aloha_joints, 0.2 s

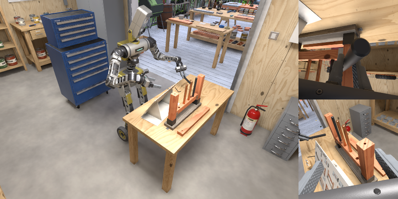R joints 46 45 -11 83 -78 82 -48, 546 -255 1145, 39 83 -40, 91 -42 0, 100. L joints -18 39 18 115 -118 55 -33, 428 348 911, 71 -31 -64, 48 87 12, 18. Torso joints 466. Base. Camera 1294 -1167 1860, -54 60 -59, 73 68 2
[-0.321, 0.674, 0.312, 2.015, -2.067, 0.961, -0.582, 0.16, 0.796, 0.780, -0.192, 1.454, -1.362, 1.423, -0.839, 0.91, 0.466, 0.000, 0.000, 0.000]

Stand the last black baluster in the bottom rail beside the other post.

[-0.206, 0.745, 0.229, 2.068, -2.031, 1.034, -0.570, 0.00, 0.796, 0.780, -0.192, 1.454, -1.362, 1.423, -0.839, 0.91, 0.466, 0.000, 0.000, 0.000]
